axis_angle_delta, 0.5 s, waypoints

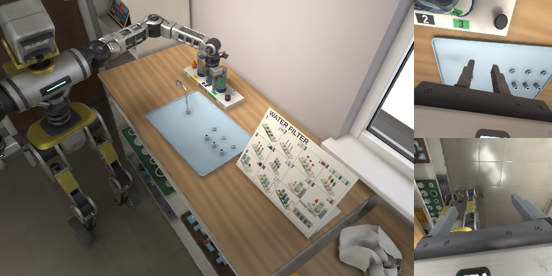R 288 -283 298, 0 0 -100, 0 -100 0, 110. L 332 611 142, 4 -5 -100, 95 -30 6, 35. Base. Camera 1129 -305 1111, -45 50 -74, 74 67 0

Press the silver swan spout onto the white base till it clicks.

right position: 0.0 0.0 0.0
left position: -3.6 -4.9 2.6; rotation: -0.96 0.23 0.16 21.4; gripper: 2.9
base: 0.0 0.0 0.0
